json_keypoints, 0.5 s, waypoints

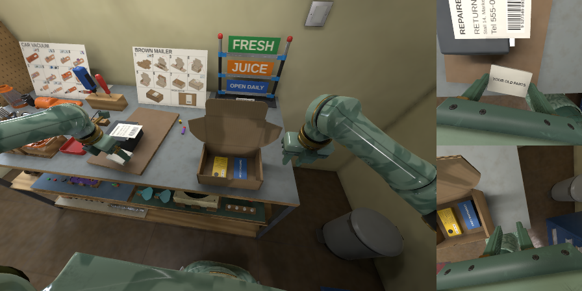R 457 -184 932, 13 0 -99, 0 -100 0, 30. L 447 446 863, 16 -4 -99, -23 -97 0, 82. Base. Head 8 50. Camera 156 11 1335, 64 9 -77, 14 -99 0
{"right": {"points": [441.2, -183.0, 1050.6, 457.2, -158.4, 931.5, 457.1, -208.8, 931.8]}, "left": {"points": [427.7, 450.5, 981.1, 435.5, 395.9, 863.0, 458.9, 495.2, 862.7]}, "base": [0.0, 0.0, 0.000], "head": [0.140, 0.874]}

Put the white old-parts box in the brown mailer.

{"right": {"points": [441.3, -183.1, 1050.5, 457.3, -158.5, 931.4, 457.2, -208.9, 931.7]}, "left": {"points": [430.1, 420.2, 1029.3, 439.5, 370.4, 911.2, 459.3, 460.3, 910.7]}}
